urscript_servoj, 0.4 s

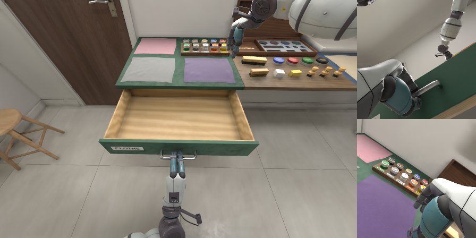R joints 138 46 -103 87 -110 57 -131, 936 -257 914, 4 1 -100, 100 0 4, 50, tips 21 23 153, 30 93 155, 6 93 155. L joints 19 26 -53 122 -122 -62 107, 462 5 710, 99 0 -15, -15 -1 -99, 0, tips 21 -48 152, 27 -67 155, 6 -62 153. Torso joints 281. Base. Camera 253 1 1223, 62 1 -79, 2 -100 0
servoj([2.4075, 0.8071, -1.7921, 1.5173, -1.9155, 1.0020, -2.2919]) # right
rq_move(147) # right
set_thumb([0.021, 0.023, 0.153]) # right
set_index([0.030, 0.093, 0.155]) # right
set_middle([0.006, 0.093, 0.155]) # right
servoj([0.3298, 0.4595, -0.9289, 2.1223, -2.1224, -1.0824, 1.8705]) # left
rq_move(255) # left
set_thumb([0.021, -0.048, 0.152]) # left
set_index([0.027, -0.067, 0.155]) # left
set_middle([0.006, -0.062, 0.153]) # left
set_torso([0.281])
set_base([0.000, 0.000, 0.0000])

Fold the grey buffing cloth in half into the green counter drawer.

servoj([0.3295, 0.4600, -0.9289, 2.1226, -2.1230, -1.0822, 1.8695]) # left
rq_move(211) # left
set_thumb([0.021, -0.035, 0.153]) # left
set_index([0.028, -0.080, 0.155]) # left
set_middle([0.006, -0.079, 0.154]) # left
set_base([0.000, 0.000, 0.0001])
